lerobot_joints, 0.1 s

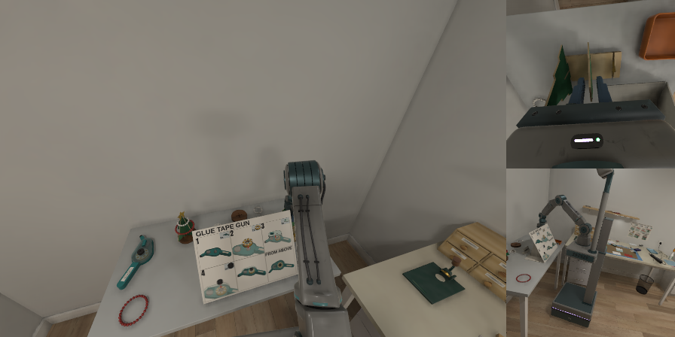R joints 6 51 -13 86 14 44 57, 627 -141 104, 0 0 -100, -99 -16 0, 22. Torso joints 589. Base. Camera 13 140 823, 84 -10 -53, -11 -99 0
{"j1.pos": 5.8, "j2.pos": 50.7, "j3.pos": -12.5, "j4.pos": 86.4, "j5.pos": 13.9, "j6.pos": 44.4, "j7.pos": 56.9, "grip.pos": 20, "t1.pos": 589.4, "forward.pos": 0.0, "left.pos": 0.0, "turn_left.pos": 0.0}

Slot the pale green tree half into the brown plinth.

{"j1.pos": 5.8, "j2.pos": 50.6, "j3.pos": -12.5, "j4.pos": 86.6, "j5.pos": 13.9, "j6.pos": 44.3, "j7.pos": 56.9, "grip.pos": 0, "t1.pos": 589.4, "forward.pos": 0.0, "left.pos": 0.0, "turn_left.pos": 0.0}
